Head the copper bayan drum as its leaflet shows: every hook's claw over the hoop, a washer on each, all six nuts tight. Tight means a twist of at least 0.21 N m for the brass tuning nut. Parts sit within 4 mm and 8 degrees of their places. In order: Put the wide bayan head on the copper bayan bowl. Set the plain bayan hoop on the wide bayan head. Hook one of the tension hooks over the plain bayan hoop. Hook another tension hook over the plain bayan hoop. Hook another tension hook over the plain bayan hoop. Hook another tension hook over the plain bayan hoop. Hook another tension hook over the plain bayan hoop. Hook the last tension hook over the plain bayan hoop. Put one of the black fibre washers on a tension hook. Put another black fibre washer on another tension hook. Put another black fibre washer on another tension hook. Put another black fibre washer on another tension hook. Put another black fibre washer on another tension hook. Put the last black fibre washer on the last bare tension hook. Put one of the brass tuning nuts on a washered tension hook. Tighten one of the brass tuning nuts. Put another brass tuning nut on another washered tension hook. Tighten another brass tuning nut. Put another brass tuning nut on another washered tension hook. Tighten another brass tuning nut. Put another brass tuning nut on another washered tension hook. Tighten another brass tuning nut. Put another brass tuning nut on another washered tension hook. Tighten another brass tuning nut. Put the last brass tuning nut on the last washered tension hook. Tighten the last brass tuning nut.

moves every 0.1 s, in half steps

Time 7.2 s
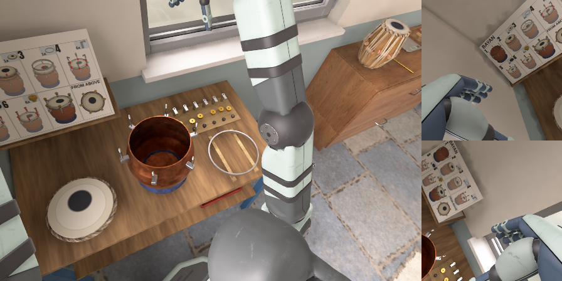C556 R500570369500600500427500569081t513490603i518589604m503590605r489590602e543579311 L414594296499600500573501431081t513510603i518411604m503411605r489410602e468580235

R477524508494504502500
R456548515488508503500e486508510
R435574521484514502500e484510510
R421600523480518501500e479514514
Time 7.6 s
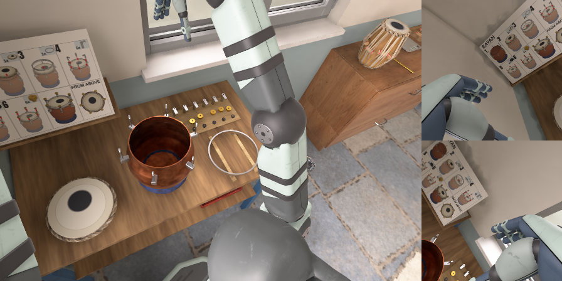C556 R488583373499600491433506574081t513490603i518589604m503590605r489590602e541581313 L414594296499600500573501431081t513510603i518411604m503411605r489410602e468580235

R407626516478520502500e472518518
R400648503477524500500e470522518
R401666484478526495500e468524519
R406672463484526494500
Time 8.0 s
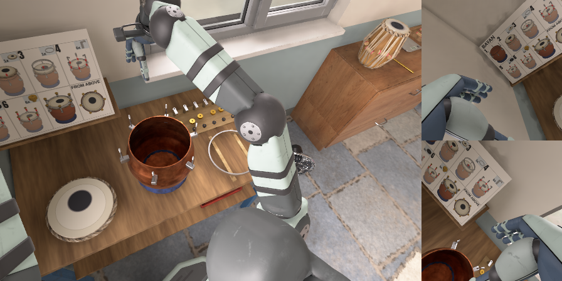C556 R466617372497597474448521583081t513490603i518589604m503590605r489590602e535585316 L414594296499600500573501431081t513510603i518411604m503411605r489410602e468580235

R414654448493524498500
R422630440502520501500
R435610432509516504500
R445596425512512505500e473522507
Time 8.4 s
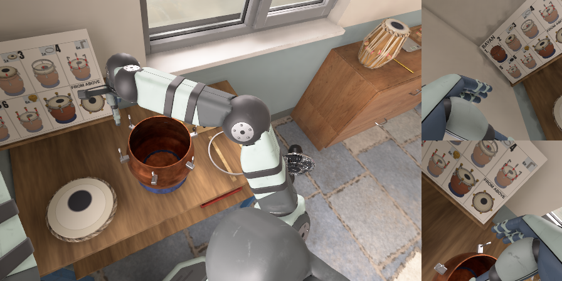C556 R450645358493597477460519590081t513490603i518589604m503590605r489590602e529589318 L414594296500600500573501431081t513510603i518411604m503411605r489410602e468580235

R455578423512508507500e476522510
R464564425513504511500e477520508
R470546431514500513500e481516505
R478528440514498513500e485514504
